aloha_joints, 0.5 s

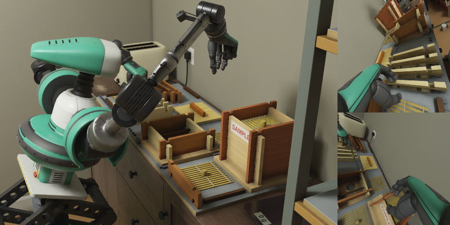R joints 10 133 44 83 140 -82 -8, 497 -248 380, -1 1 -100, 82 57 0, 31, tips 15 24 124, 24 70 125, 6 69 125, -10 40 66, -21 39 59. L joints 120 97 -83 118 116 -74 -35, 454 334 97, 5 3 -100, -56 83 -1, 37, tips 15 -21 124, 24 -73 126, 6 -73 125, -10 -40 66, -21 -39 60. Torso joints 99. Base. Camera -234 -1419 842, 39 82 -41, 90 -43 0
[2.101, 1.699, -1.442, 2.066, 2.023, -1.285, -0.609, 0.39, 0.015, -0.021, 0.124, 0.024, -0.073, 0.126, 0.006, -0.073, 0.125, -0.010, -0.040, 0.066, -0.021, -0.039, 0.060, 0.183, 2.317, 0.775, 1.443, 2.450, -1.430, -0.142, 0.32, 0.015, 0.024, 0.124, 0.024, 0.070, 0.125, 0.006, 0.069, 0.125, -0.010, 0.040, 0.066, -0.021, 0.039, 0.059, 0.099, 0.000, 0.000, 0.000]

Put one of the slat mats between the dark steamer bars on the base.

[2.118, 1.760, -1.547, 1.825, 2.038, -1.326, -0.773, 0.39, 0.015, -0.021, 0.124, 0.023, -0.073, 0.126, 0.006, -0.073, 0.125, -0.010, -0.041, 0.066, -0.021, -0.039, 0.060, 0.182, 2.318, 0.775, 1.442, 2.450, -1.431, -0.142, 0.32, 0.015, 0.024, 0.124, 0.024, 0.070, 0.125, 0.006, 0.069, 0.125, -0.010, 0.040, 0.065, -0.021, 0.039, 0.059, 0.098, 0.000, 0.000, 0.000]
